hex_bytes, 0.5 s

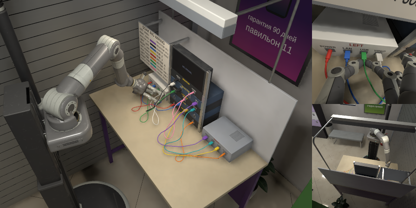R -23 1293 1503, 72 63 30, 48 -14 -87, 3, tips 0 -14 176, 30 105 170, 0 12 178, -30 106 171. Camera 1338, 0 69 73, 100 0 0

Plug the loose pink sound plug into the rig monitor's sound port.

7F68077EB800800800FFF80081C7F88007B48278007D77EB8007B1836
